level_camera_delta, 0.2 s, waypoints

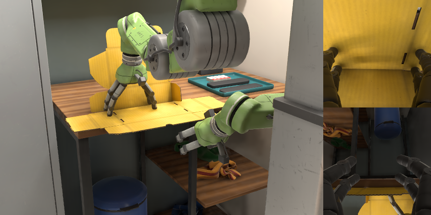R 93 428 967, -33 61 72, -91 1 -42, 68, tips 18 -42 146, 18 41 146, -18 41 146, -18 -41 146. L -103 364 1109, -8 98 17, -91 0 -42, 126, tips 19 73 147, 18 -75 146, -18 -75 147, -18 73 147. Base. Camera 1183, 0 32 95, 100 1 0

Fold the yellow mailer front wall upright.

R500500500499500500501t500500500i500500500m500500500r500500500 L501507499500500500491t500494502i500509504m500501501r500500500 B500500500
